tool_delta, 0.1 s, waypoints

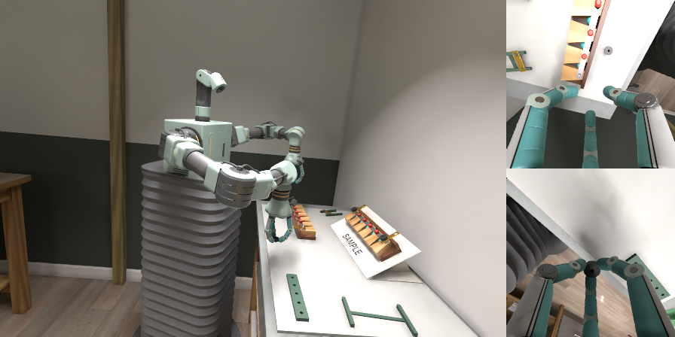R 120 443 917, 0 100 0, 28 0 -96, 19, tips 0 -16 146, 16 10 146, -15 9 146. L 233 349 1416, 0 100 0, -68 0 -74, 44, tips 0 30 147, 26 -15 147, -26 -15 147. Base. Camera 547, 2 21 98, 100 -9 0

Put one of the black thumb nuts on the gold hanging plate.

R535470477500500501486t500511494i484491491m514493492 L500500500501500500499t500499500i500500500m500500500 B500500499
